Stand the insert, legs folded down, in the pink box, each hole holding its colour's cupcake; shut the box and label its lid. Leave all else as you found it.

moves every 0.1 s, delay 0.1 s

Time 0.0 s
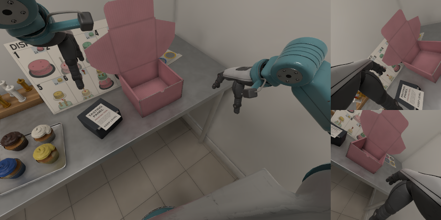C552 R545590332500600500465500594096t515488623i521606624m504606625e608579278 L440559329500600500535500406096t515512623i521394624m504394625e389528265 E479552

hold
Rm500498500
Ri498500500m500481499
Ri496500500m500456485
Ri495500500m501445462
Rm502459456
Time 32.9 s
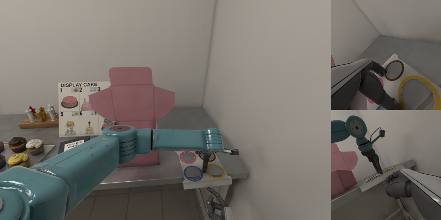C527 R529639329431526568563475574000t533578595i522607623m505540564e567611215 L536625370501600502502501400087t513504625i521402625m504402624e464570333 E539528

R499503507i501502499 L498518496m500499501
R499502509i502504499
R499501509i502505499
R498499509i503505498
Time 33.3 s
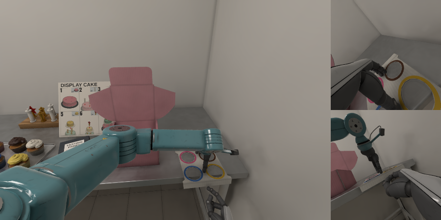C527 R529640331431526568563475574000t533578595i523606623m505540564e566610218 L536625369501600501502501400088t513504625i521402625m504401625e463570333 E539528

R499498508i503504498
R499498507i504506497
Ri505507497
Ri505507497
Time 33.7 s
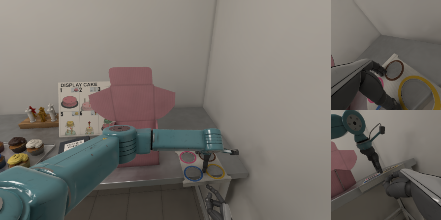C527 R529640333431526567563476574000t533578595i525607622m505540564e566609219 L536625369501600501502501400088t513504625i521402625m504401625e463570333 E539528

Ri506507498
Ri506506498
Ri507506497
Ri506506497
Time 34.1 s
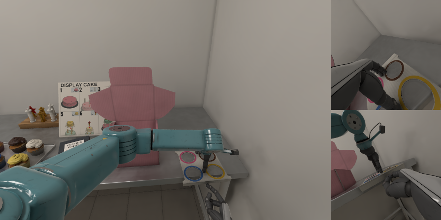C527 R529640333431527567563476574000t533578595i528609622m505540564e566609219 L536625369501600501502501400088t513504625i521402625m504401625e463570333 E539528

R499498503
R499497504
R499496506
R499495507
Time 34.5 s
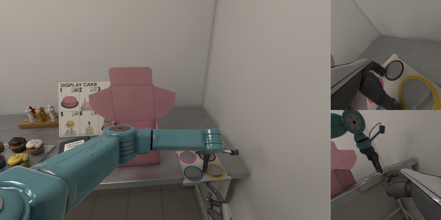C527 R529640333431527567563476574000t533578595i530610621m505540564e566609219 L536625369501600501502501400088t513504625i521402625m504401625e463570333 E539528

R498495508
R498494508i503506497
R498494507
R499495506
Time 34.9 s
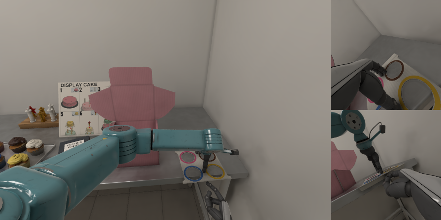C527 R529639334431527567563477574000t533578595i530610621m505540564e565609220 L536625369501600501502501400088t513504625i521402625m504401625e463570333 E539528

R499496505i503506498
hold
Ri503507497
hold
R499497504i503508496
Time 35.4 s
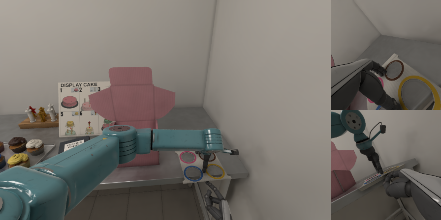C527 R529639334431527568563477574000t533578595i529609622m505540564e565609220 L536625369501600501502501400088t513504625i521402625m504401625e463570333 E539528

R499500499i503507497 L498518499
R500503494 L498518501
R501504489 Lt502501500i500499500
R502505487 L498517499t502501500i500498500m500496501
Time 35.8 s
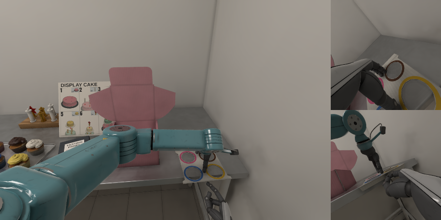C527 R529640332431526567563476574000t533578595i530614620m505540564e566610218 L536625370501600502502502400089t513506624i521401625m504403624e464571333 E539528

R501512492i501501499 L497512499t502502500i500497500m500495501
R500517501i498495502 L497505499t502497500i500503500m500501501
R499514514 L498492499t502494501i500505501m500503501
R497506523i498496502 L498481499500497501500t502479502i500514502m500509500
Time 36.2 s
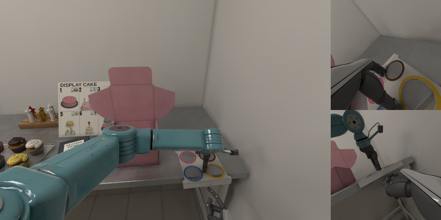C528 R529645331431526567563476574000t533578595i530612620m505540564e565609220 L535624369500600502502502400086t514504625i521403626m504404625e463570332 E539528

R498501518i499498501 L499479499498484501500t502466500i499521501m500513499e516488500
L500488498494470503500t501469498i499520500
R501498500 L501495497494470503500t500515498i500491498m500493500
L500498498497484502500t499527499m500489501
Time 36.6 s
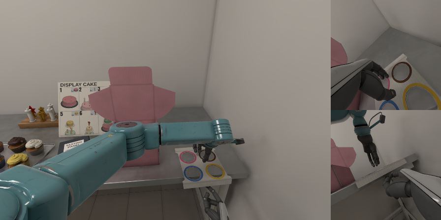C528 R528644336431526567563476574000t533578595i529610621m505540564e563606225 L535618368497600495534496406045t516477625i520420627m504414625e473567331 E539528

L499500500
hold
L500501500500500500500
hold
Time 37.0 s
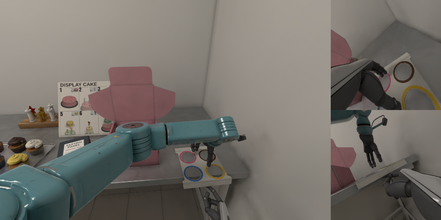C528 R528644335431526567563476574000t533578595i529610621m505540564e563606225 L535618368497600495538496407082t515502625i521405625m504404625e474567330 E539528

R500500500 L500500500
R499493499 L500499499498491500500
R499483498 L499497498495477500500
R499480498 L499496498493469501500
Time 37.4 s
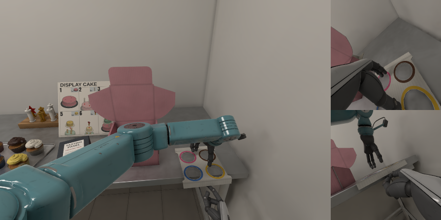C528 R528641335431526567563476574000t533578595i529610621m505540564e564608222 L534617367498600491551493415083t515502625i521405625m504404625e478566328 E539528

R500483499 L499496498493467501500
R500489499 L499498498495476501500
hold
R500499500 L499500500500498500500
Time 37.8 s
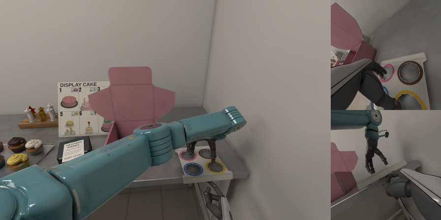C528 R528636335431526567563476574000t533578595i529610621m505540564e564610219 L534616367502599483577488437083t515502625i521405625m504404625e489563324 E539528

hold
L500501500
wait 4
R500500499
R499500498
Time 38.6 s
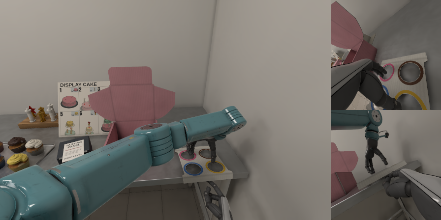C528 R528636335431526567563476574000t533578595i529610621m505540564e564610219 L534616366502599484577488437083t515502625i521405625m504404625e488563324 E539528

R500500498
R500500499
hold
hold
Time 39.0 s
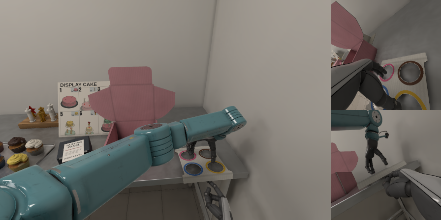C528 R528636334431526567563476574000t533578595i529610621m505540564e564610218 L534616366502599484577488437083t515502625i521405625m504404625e488563324 E539528

L499508500499500499500
L499515500499500498500
L499515500
L500510500
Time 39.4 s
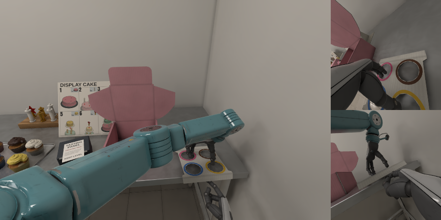C528 R528636334431526567563476574000t533578595i529610621m505540564e564610218 L534621366503598483576486437083t515502625i521405625m504404625e488565323 E539528

L500508500
L500507500
hold
hold
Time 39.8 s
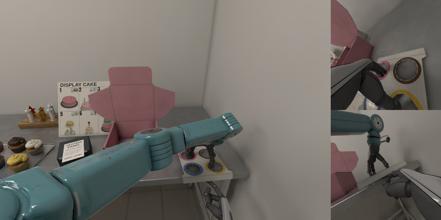C528 R528636334431526567563476574000t533578595i529610621m505540564e564610218 L534623366503598483576486437083t515502625i521405625m504404625e488566323 E539528

hold
Lt500495500i500506500m500505500
L500501500t500490500i500511500m500511500
Lt500489500i500512500m500512500
Lt500490500i500510500m500511500
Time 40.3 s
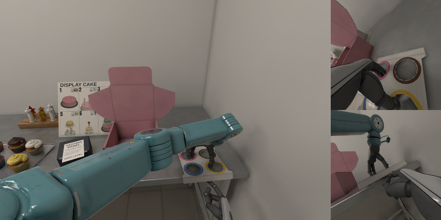C528 R528636334431526567563476574000t533578595i529610621m505540564e564610218 L534624366503598483576486437065t515494625i521414625m504414626e488567323 E539528

Lt500502500i501500500m500505500
Lt500498500i500501500m500499500
Lt500493500i500503500m500499499
Lt500491500i500504500
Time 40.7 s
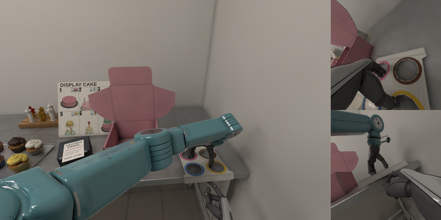C528 R528636334431526567563476574000t533578595i529610621m505540564e564610218 L534624366504598483576486437063t515494625i521416625m504416625e488567323 E539528

Lt500491500i500506500m500502500
Lm500503500
Lt501493500i500507500
Lm500503500
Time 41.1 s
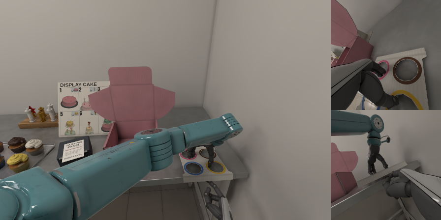C528 R528636334431526567563476574000t533578595i529610621m505540564e564610218 L534624366503598483576486437060t515492625i521417625m504417625e488567323 E539528

Lm500502500
L500499500
L500494500
L500489500
L500487498504500500500
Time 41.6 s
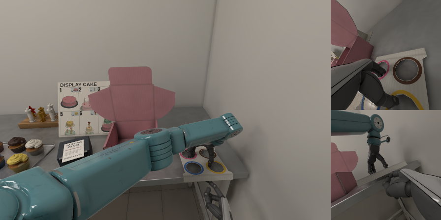C528 R528636334431526567563476574000t533578595i529610621m505540564e564610218 L534622366504598483576486437060t515492625i521417625m504418625e488566323 E539528

R500502498 L499488496508500499500
R501510487 L498489494510500498500e482503510
R501518474 L499490494510503498500
R502523468 L500494496506516499500
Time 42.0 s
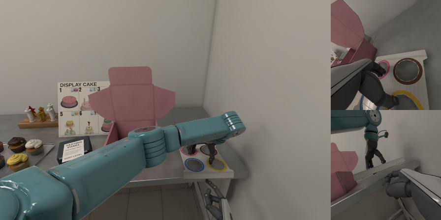C528 R528638330431527567563476574000t533578595i529610621m505540564e565612214 L534617365505600494576492435059t515492625i521417625m504418625e481567327 E539528

R502522470 L501498499502530500500
R501514481 L500500501500538500500
R500505493 L500500501500539500500
R500501499500499500500 L500500500500539500500e465495511
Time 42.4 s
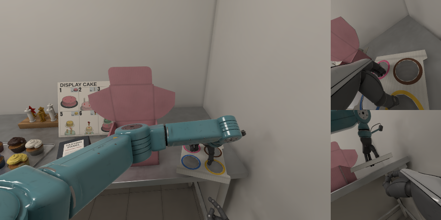C528 R529645321431526567563476574000t533578595i529610621m505540564e567613208 L534616365504600496541495409059t515492625i521417625m504418625e468568332 E539528

L501500500499539500500
L501500500499539499500
L500500500500539499500
L500500500500539500500
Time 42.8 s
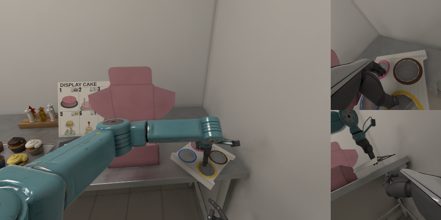C528 R529646320430526567562476575000t533578595i529610621m505540564e568613209 L534616364501600494485494401059t515492625i521417625m504418625e455566335 E539528

L500500501500538500500e476493503
L501500500500538500500
L501500500500539500500
L501500500499539500500
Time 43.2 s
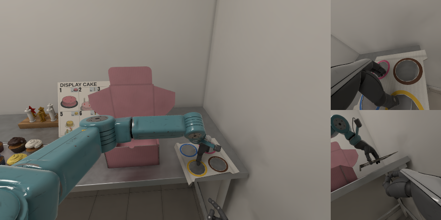C528 R529646320430526567562476575000t533578595i529610621m505540564e568613209 L534616364498600495435494425059t515492625i521417625m504418625e446564336 E539528

L500500501499539499500
L500499501500539499500
L500500500501539500500
L501500499500540500500
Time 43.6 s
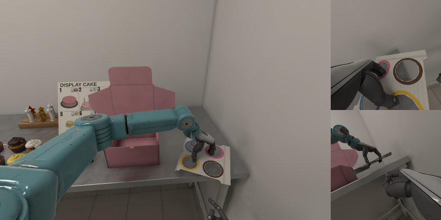C528 R529646320430526567562476575000t533578595i529610621m505540564e568613209 L534616365496600496404495471059t515492625i521417625m504418625e447564336 E539528

L501500499500540500500
L501500499500540500500
L501500499501540500500
L501500500501540500500
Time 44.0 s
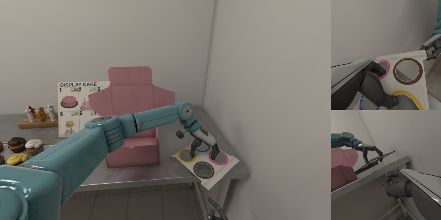C528 R529646320430526567562476575000t533578595i529610621m505540564e568613209 L534616365494600499404495528059t515492625i521417625m504418625e459564335 E539528

L500501500500537500500
L500505500501523500500
L500511500502509501500
L499515500503501501500
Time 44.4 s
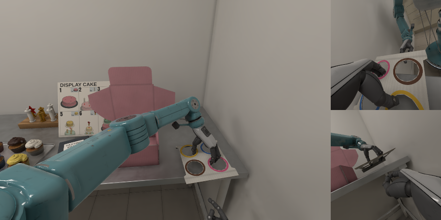C528 R528646320430526567562476575000t533578595i529610621m505540564e568613209 L535617364495600502424495565059t515492625i521417625m504418625e473562332 E539528

L499515500
L499511501
L500508501t501494500i499504500
Lt500498500i500501500
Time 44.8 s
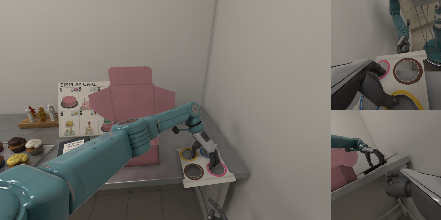C528 R529646320430526567562476575000t533578595i529610621m505540564e568613209 L534623365494600504424493565059t515492625i521417625m504418625e473564331 E539528

L500502500t500501500i500499500m500499500
Lt500501500i500499500m500498500
Lt500502500i500498500m500497500
Lt500502500i500498500m500497500
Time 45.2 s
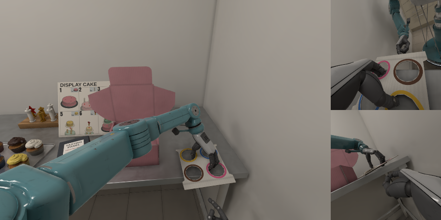C528 R529646320430526567562476575000t533578595i529610621m505540564e568613209 L534623365494600504424493565063t515494625i521415625m504417625e473565331 E539528

Lt500506500i500493500m500493500
Lt500509500i500490500m500489500
Lt500506500i500492500
hold
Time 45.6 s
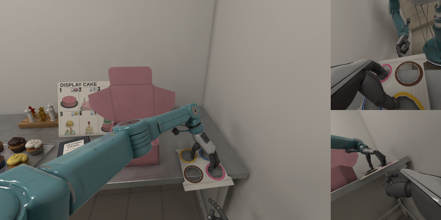C528 R529646320430526567562476575000t533578595i529610621m505540564e568613209 L534623365494600504424493565079t515501625i521406626m504408625e473565331 E539528

hold
hold
R500496501 L500489500
R501493501 L500481500500498500500t500503500i500496500m500496500
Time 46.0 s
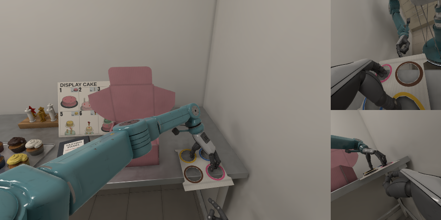C528 R529645321430526567562476575000t533578595i529610621m505540564e568613208 L534622365494600504424493565082t515502625i521405626m504405625e473564331 E539528

R501491500 L500485500499484498500t500504500e470498509
R500491500 L500496499498469497500e453506510
R500491500 L499502499498462496500e447509507
R501492500 L500503499499460495500
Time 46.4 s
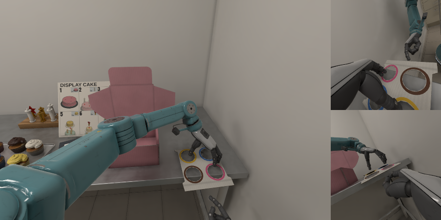C528 R529641321430526567562476575000t533578595i529610621m505540564e568614206 L535618364496600501406496533090t515506625i521401626m504401625e457565335 E539528

R501492500 L500503499500460494500
R500491500e499500497 L499503498500460494500
R500491501e498501497 L499502497500461495500
R501492500e496502496 L500502497500462495500
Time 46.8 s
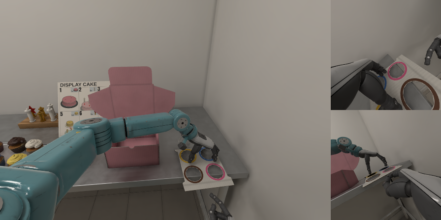C528 R529638321430527567562476575000t533578595i529610621m505540564e567614205 L535620364503600502403503477090t515506625i521401626m504401625e442566335 E539528

R500492500 L501503497501462496500
R500491500 L501503498503461496500
R500492501 L502502499504460496500
R501492501 L502501499504459496500
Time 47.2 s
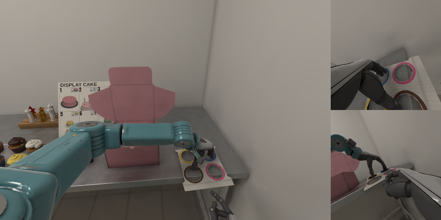C528 R529634321430526567562476575000t533578595i529610621m505540564e563616203 L535621363506600508430510429090t515506625i521401626m504401625e442570334 E539528

R500492500 L502501499505459497500
R500491500 L501502499505460498500
R499497504 L501502499505460499500
R499503509 L502503498505461500500e546511490
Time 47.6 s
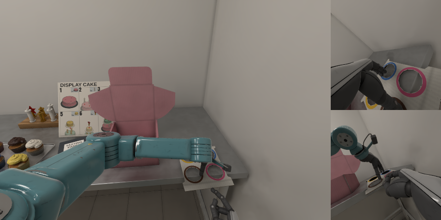C528 R529632322430526567562476575000t533578595i529610621m505540564e558618201 L535621363503598517481517403090t515506625i521401626m504401625e456577331 E539528

R499507512e521489520 L502507499503474501500
R499508511 L500510500
R500505507 L498512500500498501500
L499515500t501499500
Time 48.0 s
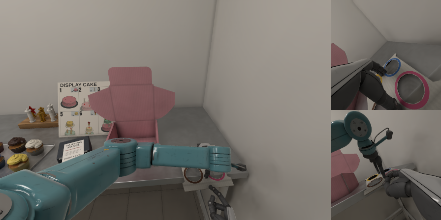C528 R529634326430526567562476575000t533578595i529610621m505540564e565614209 L536623363499598520504520402091t515507624i521401626m505401625e464579329 E539528

L499516500
hold
Lt502498500
Lt503498500
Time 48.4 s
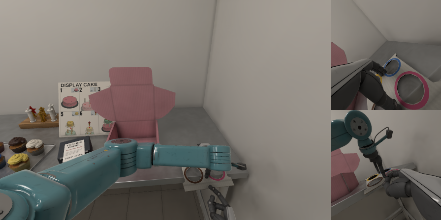C527 R529634326430526567562476575000t533578595i529610621m505540564e565614209 L536623363499598518504518402091t514507624i521401626m504400625e464579329 E539528

hold
hold
R501501502 Lt503497501
Lt504497502
R502501502
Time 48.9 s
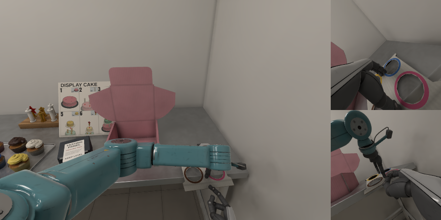C527 R529634326430526567562476575000t533578595i529610621m505540564e566614209 L536623363499598518504518402091t514507624i521401626m504400625e464579329 E539528

hold
R501501502 Lt504497501m500501501
Lt503499501
Lt502494501i500503500m500503500
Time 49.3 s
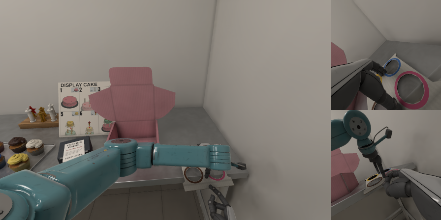C527 R529634326430526567562476575000t533578595i529610621m505540564e566613210 L536623363499598518504518402090t514506625i521401626m504400626e464579329 E539528

R500503501 Lt501489502i500507501m500505500
R500506501 Lt501481503i500512502m500507500
R500509502
R500510503 Lt502487502i500504501m500502500
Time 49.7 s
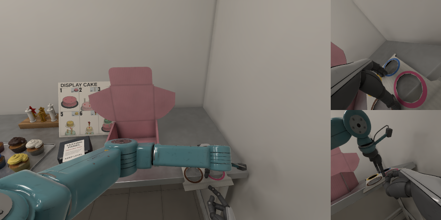C527 R529636327430526567562476574000t533578595i529610621m505540564e567612211 L537623363499598518504518402079t513502626i521410627m504406625e464579329 E539528

R500511504 L497515502t503492501i500499500m500499500
R500511504 L497515501t503495500i500497499m500498500
R500511505i497499500 Lt503497500i500495499m500497500
R500510508i496498501 L497515501t503498500i500495499m500497500
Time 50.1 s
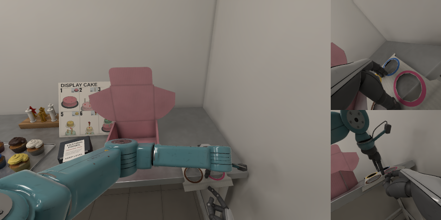C527 R529639328431525567562474574000t533578595i533611621m505540564e568611215 L537623362499598519504519402081t513502625i521408627m504405625e464579329 E539528

R499509508i496498501 Lt502499500i500495499
Lt502501500m500497500
R499504505i495498501 L498516502
Lt502502500i500498500
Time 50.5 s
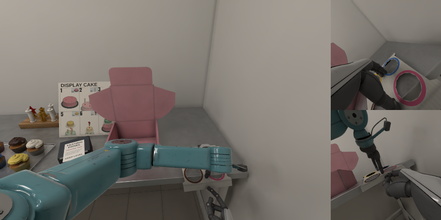C527 R529640329431525568563474573000t533578595i533610621m505540564e568610216 L537623362499598519504519402083t513502625i521403626m504405625e464580329 E539528

Ri494498501
hold
Ri493499501
Lm500496501
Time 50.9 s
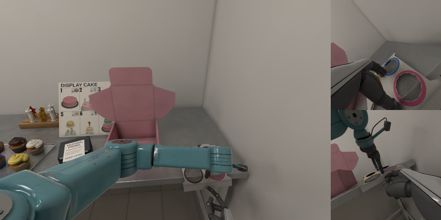C527 R529640329431525568563474573000t533578595i531610621m505540564e568610216 L537623362499598519504519402084t513502625i521402626m504405624e465580329 E539528

Ri492498501 Lt502502500
hold
Ri492498500
hold
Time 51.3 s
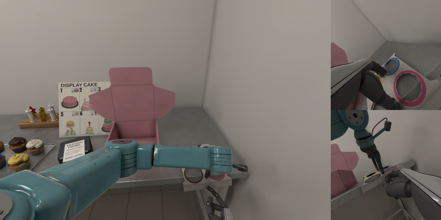C527 R529640329431525568563474573000t533578595i528609622m505540564e568610217 L537623362499598519504519402084t513502625i521402626m504405625e465580329 E539528

hold
hold
Ri497500500
Ri500501500
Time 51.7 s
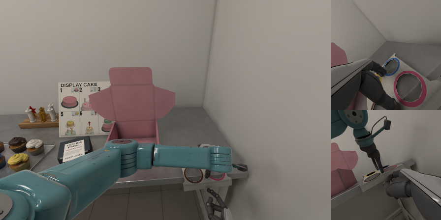C527 R529641329431526567562475574000t533578595i524607622m505540564e568610216 L537623362499598519504519402086t513503625i521402626m504402625e464579329 E539528

R499502505i501502500
R499502508 L498516500
R499500509i500502499 L498516499
R499499509i500504499
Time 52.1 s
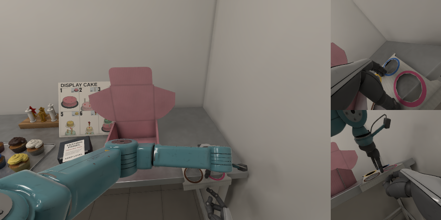C527 R529641330431526567563475574000t533578595i524606622m505540564e567609218 L537623362499598519504519402086t512503625i521402626m504402625e464579329 E539528

R498498508
R498498508i504505498
Ri505505498
Ri506506498
